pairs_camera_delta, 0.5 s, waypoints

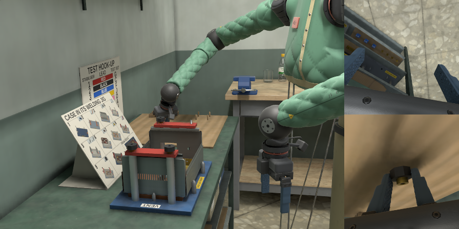R -49 58 1947, -19 76 62, -87 16 -47, 30. L 271 221 1048, 4 97 24, 18 23 -96, 110. Base. Camera 583, -4 -97 -24

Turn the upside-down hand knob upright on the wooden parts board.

R: position x=-1 y=-5 z=+9 rotation rx=-26.6 ry=+5.3 rz=-14.3 grip=-30 | L: position x=+0 y=+0 z=+0 | base forward=+0 left=+0 turn_left=+0.0
